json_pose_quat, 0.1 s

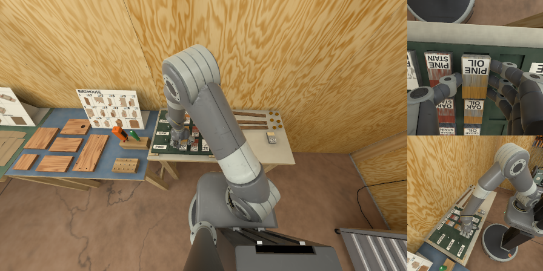R 419 299 63, 0 0 -100, 2 100 0, 45, tips 0 -35 175, 30 33 178, 0 33 178, -30 33 177. Base. Camera 7 158 879, 50 1 -87, 1 -100 0
{"arm": {"position": [0.419, 0.299, 0.063], "rotation": [0.002, -0.012, -1.000, 0.000], "gripper": 0.045, "thumb": [0.000, -0.035, 0.175], "index": [0.030, 0.033, 0.178], "middle": [0.000, 0.033, 0.178], "ring": [-0.030, 0.033, 0.177]}, "base": [0.000, 0.000, 0.000]}

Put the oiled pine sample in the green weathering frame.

{"arm": {"position": [0.420, 0.299, 0.061], "gripper": 0.030, "thumb": [0.000, -0.020, 0.171], "index": [0.030, 0.024, 0.176], "middle": [0.000, 0.025, 0.176], "ring": [-0.030, 0.025, 0.176]}}
